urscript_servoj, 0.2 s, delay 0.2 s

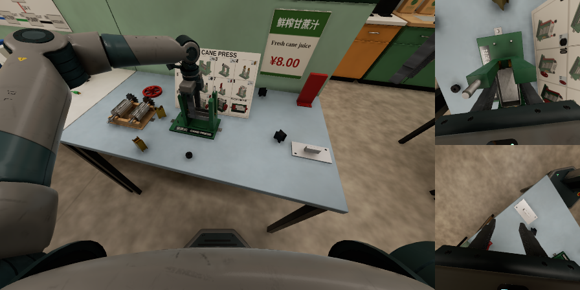R joints 133 65 -111 86 106 -109 -6, 540 -537 1169, 0 0 -100, -45 89 0, 63. L joints 99 22 -104 83 100 -81 -46, 675 101 928, -1 0 -100, 97 -26 -1, 55. Torso joints 662. Base. Head 0 52. Camera 130 -2 1379, 61 0 -80, 0 -100 0
servoj([2.3206, 1.1419, -1.9335, 1.5079, 1.8523, -1.9084, -0.1076]) # right
rq_move(130) # right
servoj([1.7349, 0.3883, -1.8107, 1.4572, 1.7434, -1.4169, -0.7953]) # left
rq_move(145) # left
set_torso([0.662])
set_base([0.000, 0.000, 0.0000])
set_head([-0.0006, 0.9159])

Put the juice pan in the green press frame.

servoj([2.3208, 1.1428, -1.9335, 1.5091, 1.8523, -1.9086, -0.1071]) # right
servoj([1.6593, 0.3913, -1.8267, 1.4615, 1.6755, -1.3523, -0.7839]) # left
rq_move(165) # left
set_base([0.000, 0.000, -0.0001])
